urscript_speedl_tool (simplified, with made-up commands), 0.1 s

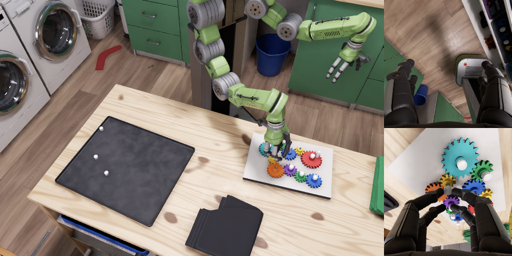R 289 1068 714, 17 97 -19, 74 0 68, 13, tips 18 -14 146, 18 15 146, -18 12 145, -18 -12 145. L 654 1051 1150, 0 100 0, -85 0 -52, 126, tips 18 74 147, 18 -74 147, -18 -74 147, -18 74 147. Base. Camera 1148, -3 78 62, 100 4 0

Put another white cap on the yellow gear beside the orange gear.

right: speedl(in_tool([-0.002, 0.001, 0.015, 0.00, 0.00, 0.00]), a=5)
right: rq_move(255)
right: set_thumb([0.000, 0.000, 0.000])
right: set_index([0.000, 0.000, 0.000])
right: set_middle([0.000, 0.000, 0.000])
right: set_ring([0.000, 0.000, 0.000])
left: speedl(in_tool([0.000, 0.000, 0.000, 0.00, 0.00, 0.00]), a=5)
left: rq_move(0)
left: set_thumb([0.000, 0.000, 0.000])
left: set_index([0.000, 0.000, 0.000])
left: set_middle([0.000, 0.000, 0.000])
left: set_ring([0.000, 0.000, 0.000])
set_base([0.000, 0.000, 0.00])
